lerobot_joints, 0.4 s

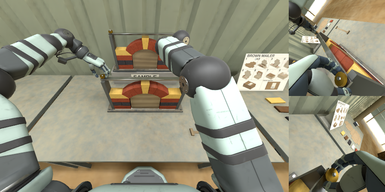R joints 133 -17 1 53 80 -64 23, 564 -234 291, -1 0 -100, 6 -100 0, 30, tips 13 19 105, 20 61 106, 5 62 106, -8 35 49. L joints 135 28 24 59 -11 -83 -81, 564 231 289, 0 0 -100, 3 100 0, 39, tips 12 -14 105, 20 -65 105, 6 -66 105, -8 -34 55. Torso joints 722. Base. Head 0 48. Camera 137 1 604, 67 0 -75, 0 -100 0
{"right_j1.pos": 133.2, "right_j2.pos": -17.4, "right_j3.pos": 1.3, "right_j4.pos": 53.5, "right_j5.pos": 80.0, "right_j6.pos": -64.3, "right_j7.pos": 22.5, "right_grip.pos": 37, "right_thumb_x.pos": 13.4, "right_thumb_y.pos": 18.7, "right_thumb_z.pos": 104.5, "right_index_x.pos": 19.9, "right_index_y.pos": 60.9, "right_index_z.pos": 105.9, "right_middle_x.pos": 5.2, "right_middle_y.pos": 61.9, "right_middle_z.pos": 105.7, "right_ring_x.pos": -8.1, "right_ring_y.pos": 34.9, "right_ring_z.pos": 49.0, "left_j1.pos": 134.7, "left_j2.pos": 27.7, "left_j3.pos": 23.5, "left_j4.pos": 58.8, "left_j5.pos": -11.4, "left_j6.pos": -82.6, "left_j7.pos": -81.4, "left_grip.pos": 48, "left_thumb_x.pos": 12.3, "left_thumb_y.pos": -13.8, "left_thumb_z.pos": 104.8, "left_index_x.pos": 19.9, "left_index_y.pos": -64.9, "left_index_z.pos": 105.4, "left_middle_x.pos": 5.8, "left_middle_y.pos": -65.8, "left_middle_z.pos": 105.5, "left_ring_x.pos": -8.4, "left_ring_y.pos": -33.5, "left_ring_z.pos": 55.4, "t1.pos": 722.3, "forward.pos": 0.0, "left.pos": 0.0, "turn_left.pos": 0.0, "pan.pos": -0.1, "tilt.pos": 47.9}

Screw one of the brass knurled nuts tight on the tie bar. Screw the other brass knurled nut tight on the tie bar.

{"right_j1.pos": 146.4, "right_j2.pos": -3.0, "right_j3.pos": 22.2, "right_j4.pos": 76.7, "right_j5.pos": 68.1, "right_j6.pos": -38.7, "right_j7.pos": 23.1, "right_grip.pos": 49, "right_thumb_x.pos": 12.4, "right_thumb_y.pos": 13.7, "right_thumb_z.pos": 104.5, "right_index_x.pos": 19.8, "right_index_y.pos": 64.9, "right_index_z.pos": 105.2, "right_middle_x.pos": 5.2, "right_middle_y.pos": 65.7, "right_middle_z.pos": 105.6, "right_ring_x.pos": -8.1, "right_ring_y.pos": 33.9, "right_ring_z.pos": 55.1, "left_j1.pos": 145.4, "left_j2.pos": 29.2, "left_j3.pos": 18.0, "left_j4.pos": 74.6, "left_j5.pos": -2.7, "left_j6.pos": -62.1, "left_j7.pos": -69.6, "left_grip.pos": 48, "left_thumb_x.pos": 12.4, "left_thumb_y.pos": -13.9, "left_thumb_z.pos": 105.0, "left_index_x.pos": 19.9, "left_index_y.pos": -64.8, "left_index_z.pos": 105.3, "left_middle_x.pos": 5.7, "left_middle_y.pos": -64.6, "left_middle_z.pos": 105.0, "left_ring_x.pos": -8.5, "left_ring_y.pos": -33.8, "left_ring_z.pos": 54.8, "t1.pos": 722.4, "forward.pos": 0.1, "left.pos": 0.0, "turn_left.pos": 0.0, "pan.pos": -0.1, "tilt.pos": 47.9}
